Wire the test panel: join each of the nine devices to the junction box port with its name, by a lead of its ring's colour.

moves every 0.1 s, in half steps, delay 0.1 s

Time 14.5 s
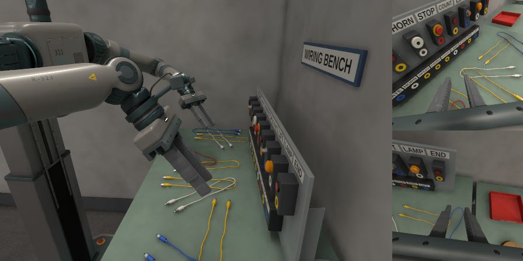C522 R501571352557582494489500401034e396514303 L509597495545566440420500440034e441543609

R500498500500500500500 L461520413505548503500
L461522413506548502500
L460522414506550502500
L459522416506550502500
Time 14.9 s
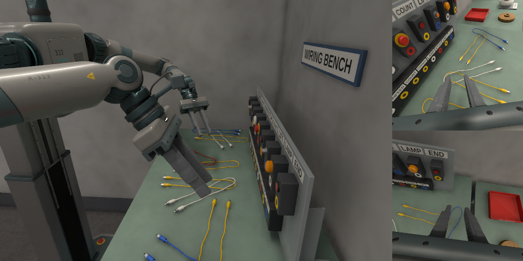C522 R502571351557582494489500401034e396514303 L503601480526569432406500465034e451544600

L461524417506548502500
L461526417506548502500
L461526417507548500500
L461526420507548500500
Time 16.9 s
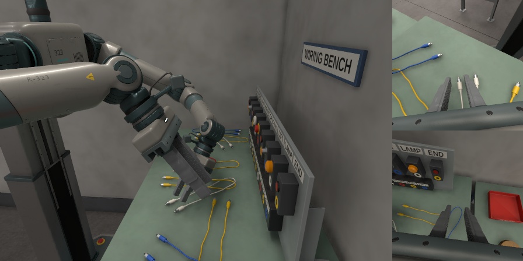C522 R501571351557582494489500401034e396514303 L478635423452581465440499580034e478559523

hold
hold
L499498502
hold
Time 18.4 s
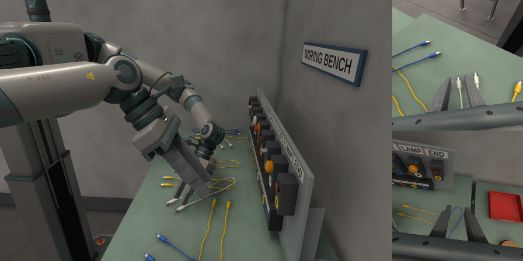C522 R501571352557582494489500401034e396514303 L478640424453581465440500580034e477561522

L498536503
L498526503
L498516503
hold
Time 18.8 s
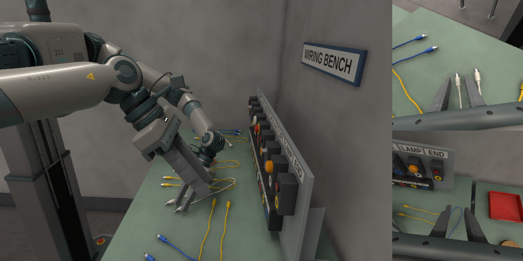C522 R501571351557582494489500401034e396514303 L478646424453581465440500580034e475564521

hold
L499498502500500500466
hold
hold
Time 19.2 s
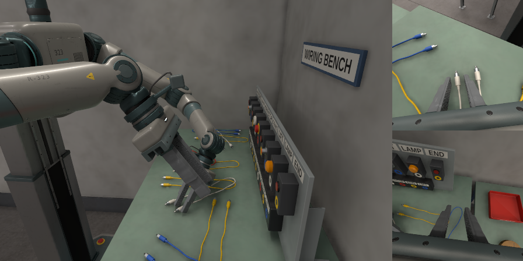C522 R501571352557582494489500401034e396514303 L478647424453581465440500580017e475565521

hold
hold
hold
L501474503
L501452503498498499500
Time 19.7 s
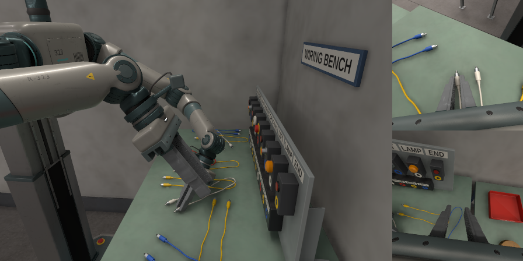C522 R501571352557582494489500401034e396514303 L478646424453581465440499580013e475564521

L505436503498486499500
L507436504500474500500e517470547
L511440505500462500500e513472556
L516446505499458502500e510474559
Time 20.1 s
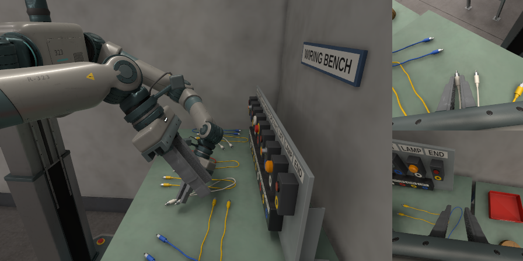C522 R501571352557582494489500401034e396514303 L480636424458581459430500572013e478559529

L519450508499454502500
L522452510499452502500
L526454512500452500500
L529458514500452500500
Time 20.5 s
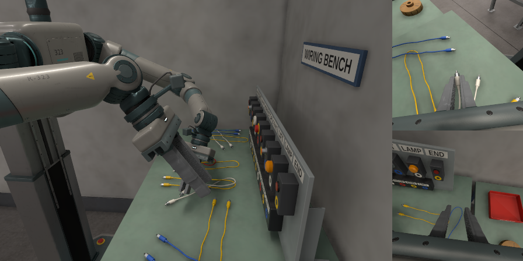C522 R501571352557582494489500401034e396514303 L484628426471581449413500549013e479555540

L533460515500454500500
L537464517499452502500
L542468520497452501500
L542472523498452499500
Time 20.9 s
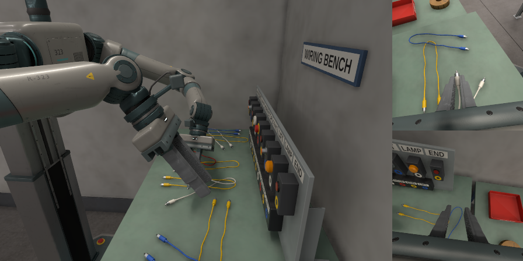C522 R501571352557582494489500401034e396514303 L490622428486581443403500523013e479552548

L546478525500454500500
L546482525500452500500
L549486527500452500500e495498523
L549490527500452500500
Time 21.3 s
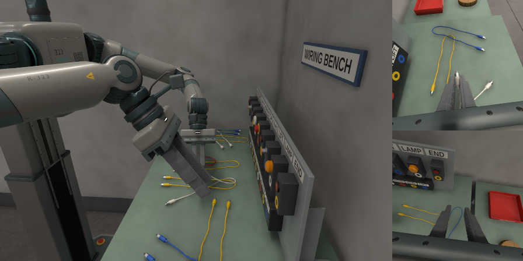C522 R501571352557582494489500401034e396514303 L499618432503581441400500495013e477551554

L551492528500452500500
L551496528500452500500
L551498528500452500500
L551502528501452498500
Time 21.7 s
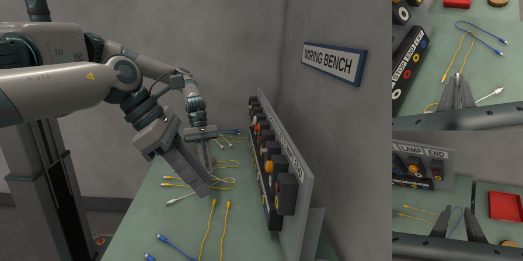C522 R501571352557582494489500401034e396514303 L508618437519581445406499467013e476553556

L551502528499452497500
L549506527498452499500
L552506527498452499500
L549510527500452500500
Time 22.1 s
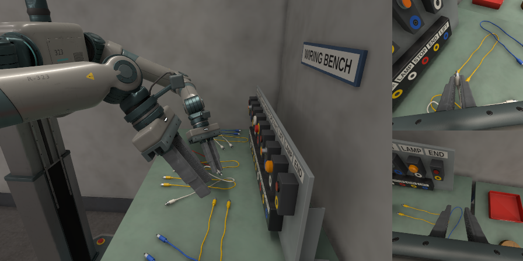C522 R501571352557582494489500401034e396514303 L517619441534581452419499442013e473558556

L549510527501452498500
L547514526501452498500e495524471
L550514525501452498500
L549516524500452500500
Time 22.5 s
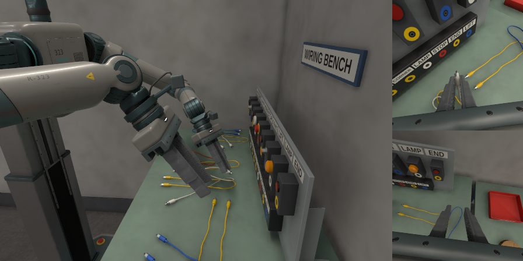C522 R501571351557582494489500401034e396514303 L526621445546581464439500421013e472563552

L547516523500452500500
L547518523500452500500
L545520522501452498500
L544520521501452498500
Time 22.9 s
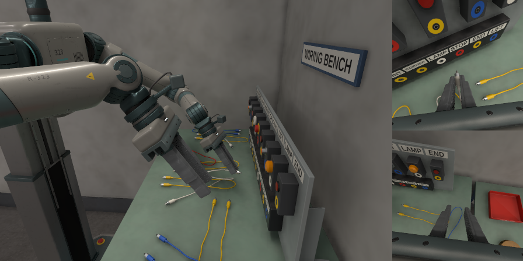C522 R501571352557582494489500401034e396514303 L534625449554581478463500407013e471567545

L543520518501454498500
L543522514500460500500e502510442
L543524511500472500500e504504453
L539522506e505500467
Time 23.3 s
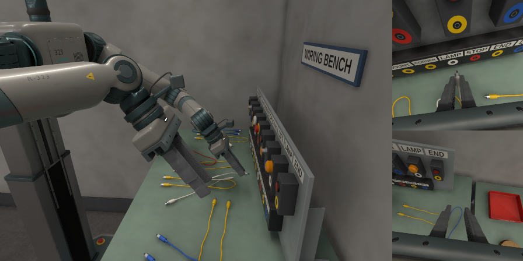C522 R501571351557582494489500401034e396514303 L542629451558581492487500401013e471570535

L524514504e503500481
hold
R498496503
L499498502
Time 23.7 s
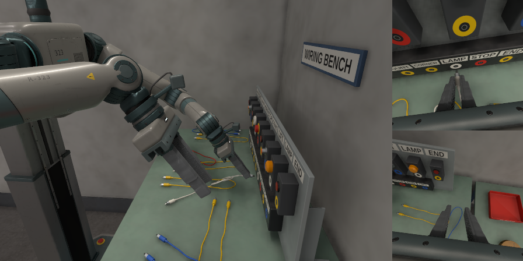C522 R501571352557582494489500401034e396514303 L545631451558581494489500401013e471570534

hold
hold
hold
L509498501
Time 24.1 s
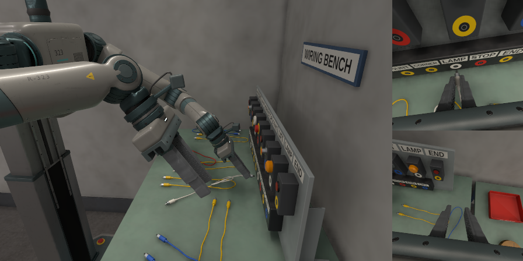C522 R501571351557582494489500401034e396514303 L545631451558581494489500401013e471570533

L517498499
L524496499
L523496498
L524496499
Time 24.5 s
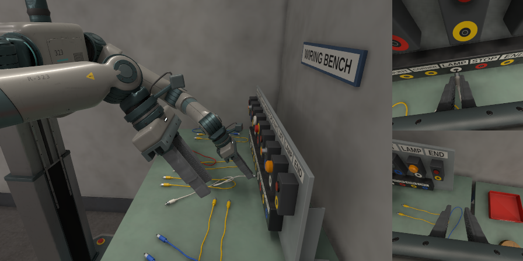C522 R501571352557582494489500401034e396514303 L549631451558581494489500401013e472569531

L525496497
L530496498
L534496498
L530498498
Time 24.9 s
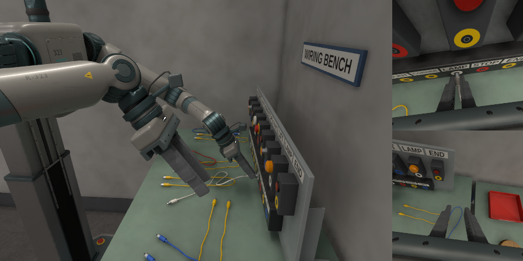C522 R501570352557582494489500401034e396514303 L551631451556583494489501401013e473568529

hold
hold
hold
L512498500
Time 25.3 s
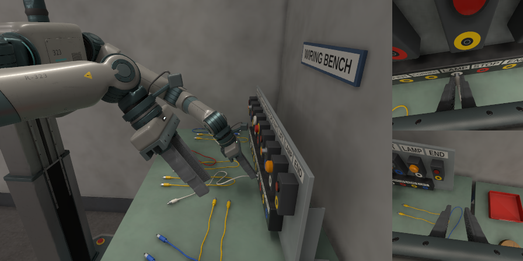C522 R501570352557582494489500401034e397514303 L551631451556583495489501401013e473567528

L499498502
L496498502
hold
hold
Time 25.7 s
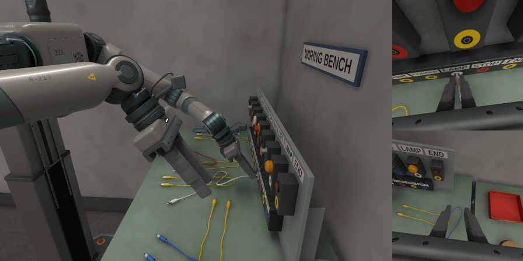C522 R502571351557582494489500401034e396514303 L551631451558582494489500401013e473569530

hold
hold
hold
hold
hold
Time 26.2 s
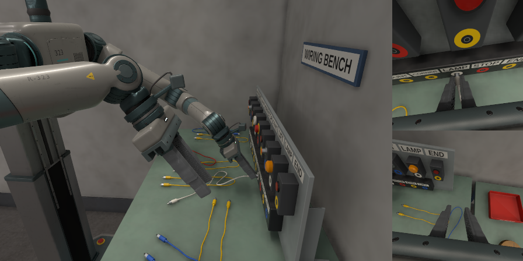C522 R501571351557582494489500401034e396514303 L551631451558581494489500401013e472569530

L494496501
hold
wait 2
L494496501498500499522
hold
